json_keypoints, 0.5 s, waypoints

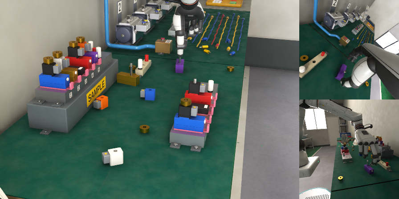R 619 -239 89, 0 0 -100, 17 -99 0, 86, tips 21 13 176, 34 120 178, 9 120 178, -14 57 94, -31 56 85. Base. Camera 350 1157 517, 24 -88 -41, -96 -27 2
{"arm": {"points": [619.4, -240.0, 208.9, 610.4, -187.2, 89.2, 628.0, -291.6, 88.6], "thumb": [21.4, 13.0, 176.5], "index": [33.6, 120.0, 178.1], "middle": [9.1, 120.3, 178.0], "ring": [-14.2, 57.0, 93.8], "little": [-30.6, 55.6, 84.9]}, "base": [0.0, 0.0, 0.000]}

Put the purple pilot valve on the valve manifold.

{"arm": {"points": [619.1, -239.5, 154.4, 611.4, -187.0, 34.5, 628.0, -291.5, 34.3], "thumb": [21.2, 12.7, 176.8], "middle": [9.0, 119.9, 178.1], "ring": [-14.3, 57.0, 93.9], "little": [-30.3, 55.6, 85.0]}, "base": [0.2, 0.0, 0.000]}
